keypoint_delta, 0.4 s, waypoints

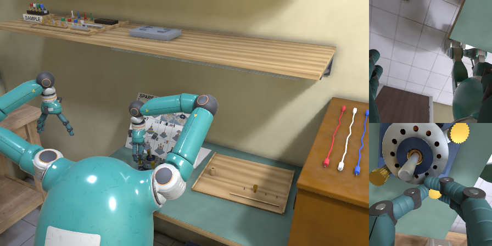R -198 839 1278, -1 100 -4, -16 -4 -99, 0, tips 0 -9 143, 12 0 142, -12 15 147. L -564 720 1312, 0 100 0, 98 0 -22, 126, tips 0 75 145, 12 -74 147, -12 -74 147. Camera 1815, 0 46 89, 100 0 0

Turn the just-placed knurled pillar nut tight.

R500500499504500500490500505t500526483i500497499m500464480 L499500500501500500501500500
